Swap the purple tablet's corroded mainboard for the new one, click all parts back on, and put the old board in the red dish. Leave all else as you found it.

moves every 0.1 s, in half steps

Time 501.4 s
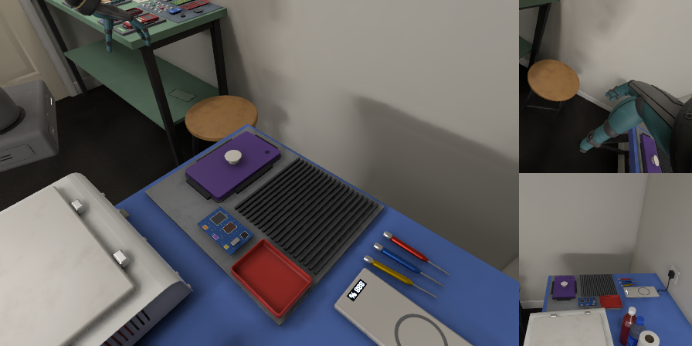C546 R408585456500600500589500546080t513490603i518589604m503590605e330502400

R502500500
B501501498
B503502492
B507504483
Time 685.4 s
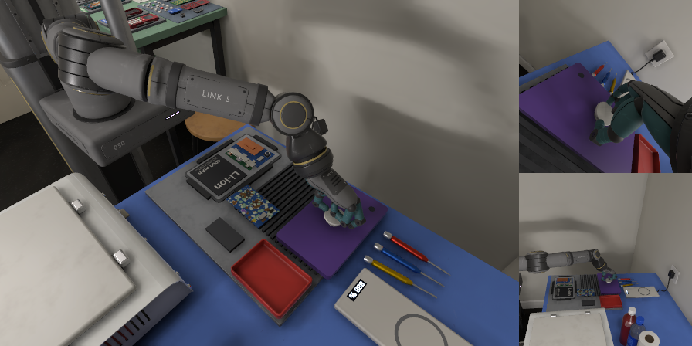C546 R530617334500600500572500430019t514517590i514560591m506537559e433553363

hold
Rm500500497
hold
hold
R498484500i501492498m500500498
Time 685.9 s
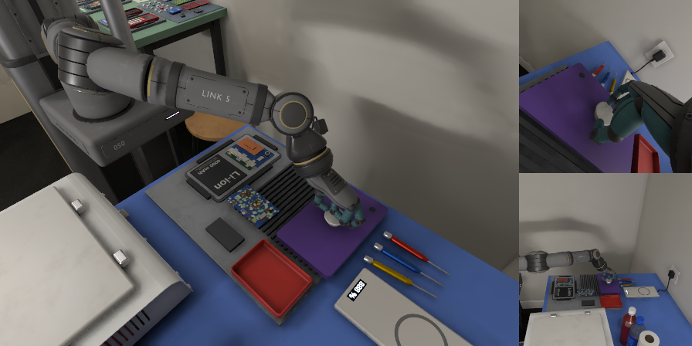C546 R530616334500600500572500430019t514517590i514561591m506537555e433553363

R494472504
R475468519e470472490
R454476540m500501499e451458485
R429486560e433446482
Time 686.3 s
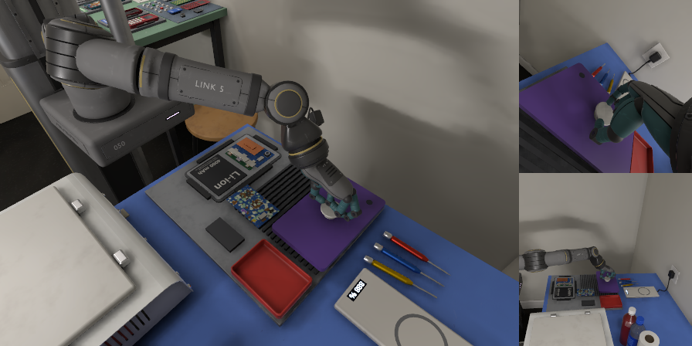C546 R527613337500600500572500430019t514517590i514561591m506537554e430549362

R412492573e425436488
R401496583e422436494
R397500586e424438502
R395502588e427442508
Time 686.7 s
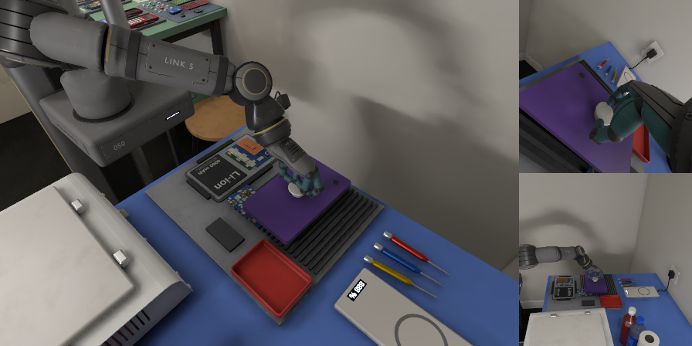C546 R512611349501600500572499430019t514517590i514561591m506538553e417538360

R397500588e431446512
R397500586502498502500
R397500586
R401500585
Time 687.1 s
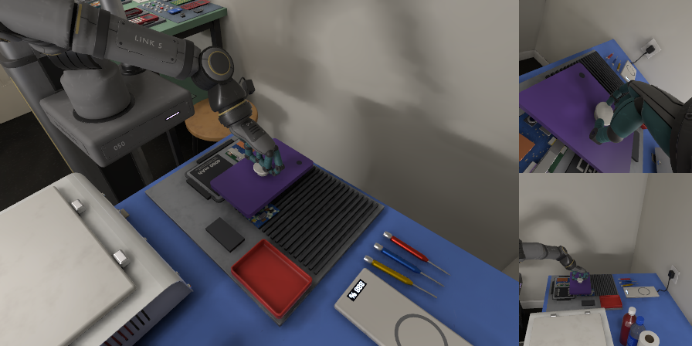C546 R495612364501600500572499431019t514517590i514561591m506538553e406529363

R408502579e449464521
R429508560
R452514539
R475514521
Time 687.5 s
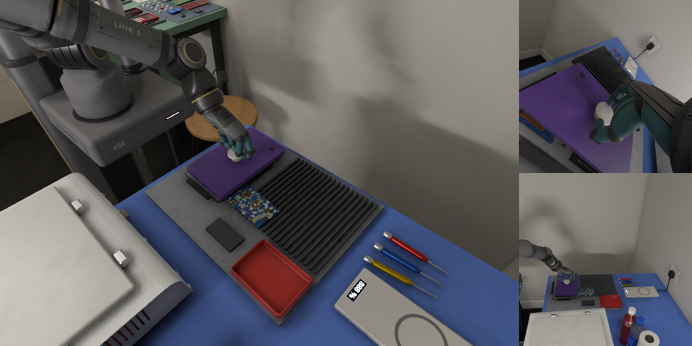C546 R482613375500600500572500431019t514517590i514561591m506538553e399525366

hold
hold
hold
hold
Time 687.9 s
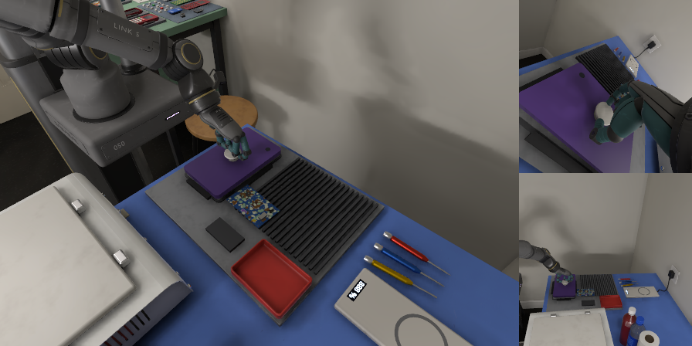C546 R481614376500600500572500431019t514517590i514561591m506538553e399525366

R500502502496498498500
R498506504492496496500
R498510504490496495500
R498510504492498496500t499506498
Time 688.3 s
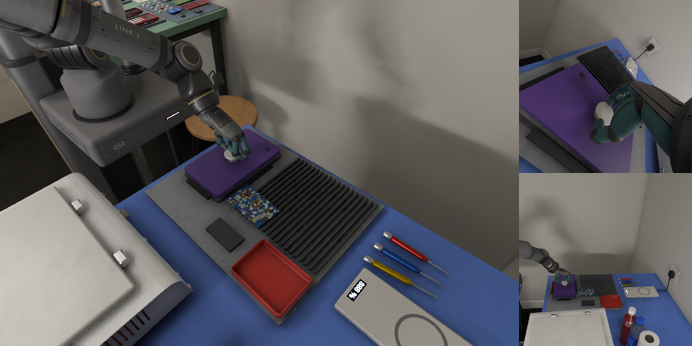C546 R481615376502600497573497432019t514517590i514561591m506538553e400525366

R498512502
R498510502
R496508504
R496504506
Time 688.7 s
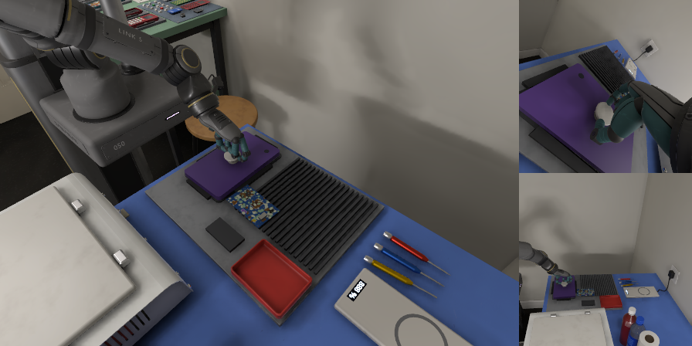C546 R481616377503600495573495432019t513518590i514561591m506538553e401526365

R498502508500500502500
R500502508502500502500
R502502506504500504500
R502504504
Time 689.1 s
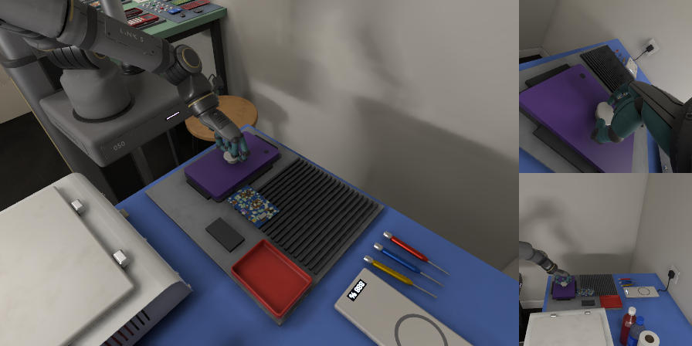C546 R480617378502600496573496432019t513518590i514562592m506538553e402526365

R502504502504498504500
R502504498t500504499i501493498
Rt500501500i500497500
R500502498t500499500i500501500
